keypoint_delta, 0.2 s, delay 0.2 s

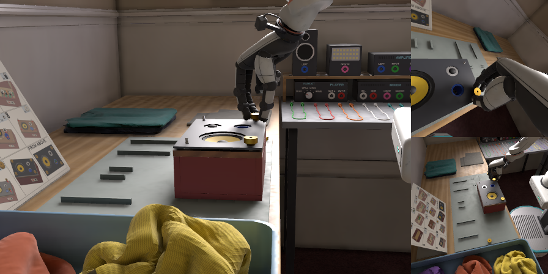R 116 209 1144, 0 100 0, -57 0 82, 20, tips 22 45 177, 34 86 179, 9 86 178, -14 57 94, -31 55 84. Base. Camera 347, 0 23 97, 100 2 0

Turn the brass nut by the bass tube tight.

R500500500488501513513501487t501510497i499495498m500498498r500500496l501501496 B500500500
